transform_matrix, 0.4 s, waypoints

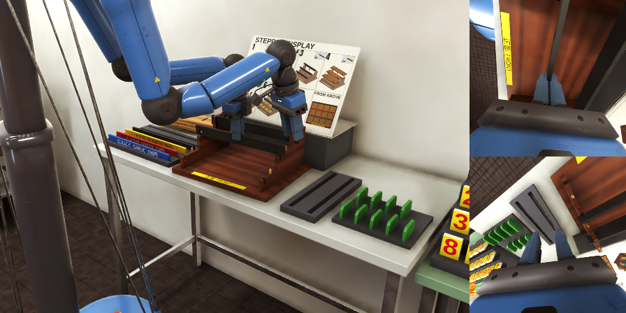R 514 -282 213, 24 -1 -97, 2 100 0, 30. L 488 -40 135, 7 3 -100, 91 40 8, 7. Base. Camera -240 -1192 636, 49 78 -39, 85 -53 0
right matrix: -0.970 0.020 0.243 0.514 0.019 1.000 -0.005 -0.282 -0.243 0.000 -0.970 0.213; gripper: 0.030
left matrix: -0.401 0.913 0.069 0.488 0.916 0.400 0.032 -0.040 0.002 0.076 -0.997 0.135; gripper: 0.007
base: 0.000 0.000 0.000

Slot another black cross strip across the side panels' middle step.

right matrix: -0.970 0.020 0.242 0.514 0.019 1.000 -0.005 -0.282 -0.243 -0.001 -0.970 0.213
left matrix: -0.401 0.913 0.070 0.488 0.916 0.400 0.032 -0.040 0.001 0.077 -0.997 0.129; gripper: 0.000
